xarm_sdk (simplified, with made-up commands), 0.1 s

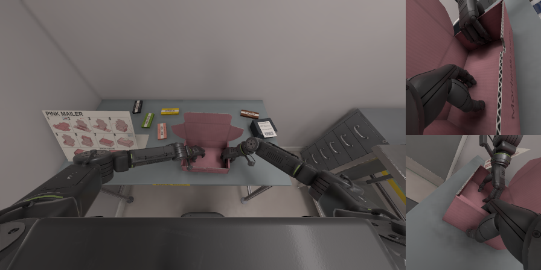R 421 -134 25, -9 5 -99, 17 99 3, 6, tips 12 29 104, 18 46 105, 3 48 104, -10 52 102, -22 51 92. L 446 25 15, 1 0 -100, -59 80 0, 41, tips 13 -13 105, 17 -66 106, 3 -67 105, -11 -66 102, -23 -68 92. Base. Head 0 56. Camera 122 0 736, 56 0 -83, 0 -100 0
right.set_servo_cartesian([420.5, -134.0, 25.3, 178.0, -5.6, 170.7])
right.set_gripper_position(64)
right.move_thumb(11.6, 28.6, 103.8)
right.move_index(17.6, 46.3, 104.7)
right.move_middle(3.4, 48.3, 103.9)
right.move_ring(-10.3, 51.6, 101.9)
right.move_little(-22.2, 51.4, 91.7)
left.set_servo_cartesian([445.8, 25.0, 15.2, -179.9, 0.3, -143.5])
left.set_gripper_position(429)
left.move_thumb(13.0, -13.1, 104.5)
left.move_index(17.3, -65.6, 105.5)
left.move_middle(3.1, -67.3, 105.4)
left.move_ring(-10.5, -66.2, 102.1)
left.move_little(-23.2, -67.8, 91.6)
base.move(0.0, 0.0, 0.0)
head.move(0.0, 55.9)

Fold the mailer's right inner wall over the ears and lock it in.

right.set_servo_cartesian([420.8, -134.7, 13.7, 180.8, -7.9, 170.1])
right.set_gripper_position(0)
right.move_thumb(12.7, 32.9, 102.6)
right.move_index(17.6, 42.3, 103.7)
right.move_middle(2.6, 48.0, 104.0)
right.move_ring(-10.3, 51.5, 102.1)
right.move_little(-23.2, 51.4, 91.7)
left.set_servo_cartesian([444.8, 26.7, 9.5, -180.9, 0.3, -143.6])
left.set_gripper_position(428)
left.move_thumb(12.4, -13.1, 104.6)
left.move_index(17.9, -64.4, 105.2)
left.move_middle(4.1, -67.3, 106.4)
left.move_ring(-10.5, -66.3, 102.1)
left.move_little(-23.1, -67.7, 91.6)
base.move(0.0, -0.1, 0.0)
